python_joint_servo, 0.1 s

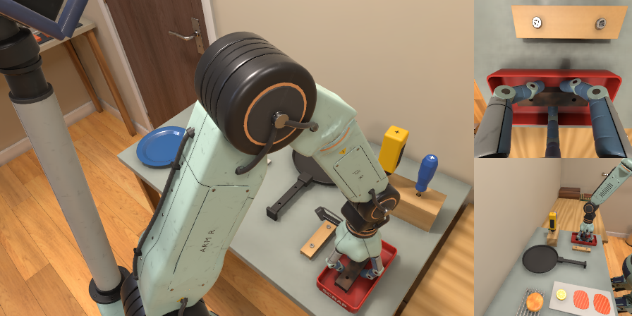R joints 10 16 127 3 29 6, 348 -67 19, -1 0 -100, 95 -33 -1, 35, tips 0 -24 145, 20 10 145, -26 15 147. Torso joints 249. Base. Camera -15 -277 768, 34 62 -70, 81 -58 -12
arm.servo_j([0.179, 0.272, 2.218, 0.060, 0.505, 0.102])
arm.gripper.move(0.035)
arm.move_thumb(0.000, -0.024, 0.145)
arm.move_index(0.020, 0.010, 0.145)
arm.move_middle(-0.026, 0.015, 0.147)
torso.move(0.249)
base.move(0.000, 0.000, 0.000)

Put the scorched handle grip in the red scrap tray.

arm.servo_j([0.180, 0.277, 2.218, 0.061, 0.499, 0.101])
arm.gripper.move(0.036)
arm.move_thumb(0.000, -0.026, 0.145)
arm.move_index(0.022, 0.011, 0.145)
arm.move_middle(-0.028, 0.016, 0.147)
